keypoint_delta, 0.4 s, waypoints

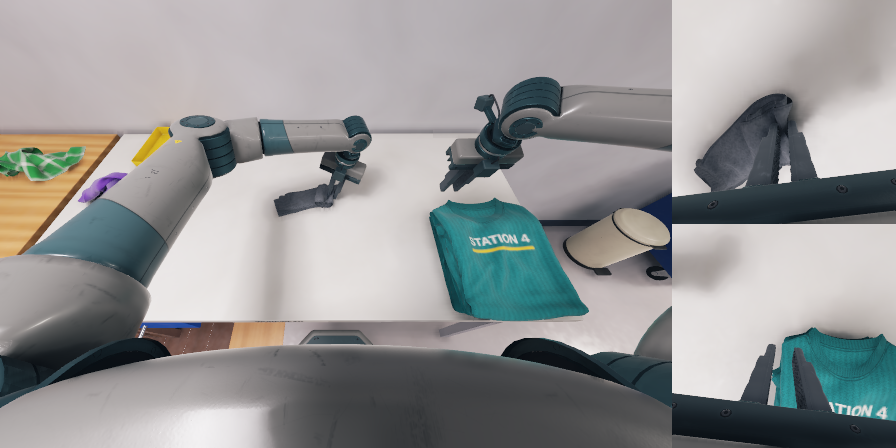R 308 454 412, 0 97 25, 100 -1 1, 24. L -13 608 515, -23 97 7, 92 24 -29, 12. Base. Head 0 57. Camera 1428, 0 84 54, 100 0 0

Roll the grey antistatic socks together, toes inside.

R500500501500500499500500499 L494504502492497502508501497 B500500500 E500500
